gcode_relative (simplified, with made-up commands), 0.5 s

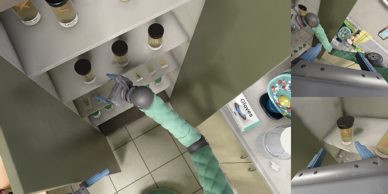R 829 -104 126, 70 51 -50, 59 -81 0, 94. L 448 4 349, 10 -92 -38, -92 -23 32, 110. Camera 462 -98 1126, 23 -13 -96, -49 -87 0

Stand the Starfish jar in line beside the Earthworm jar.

T1 G91 G1 X-12.1 Y-3.1 Z2.7 A0.2 B0.3 C-0.8 S94.0
T2 G91 G1 X0.3 Y-0.2 Z0.0
